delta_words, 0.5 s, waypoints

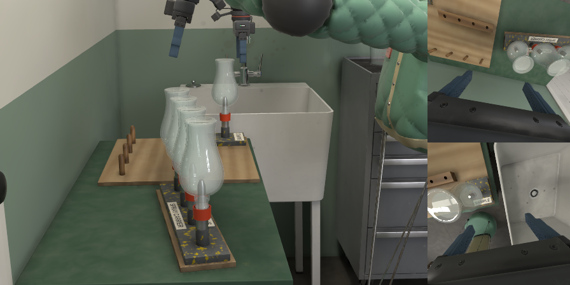R 89 272 2014, 0 100 0, -5 0 100, 110. L -99 181 1494, -25 97 -1, 3 0 -100, 110. Base. Camera 553, 0 27 96, 100 1 0

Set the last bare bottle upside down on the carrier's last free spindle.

done
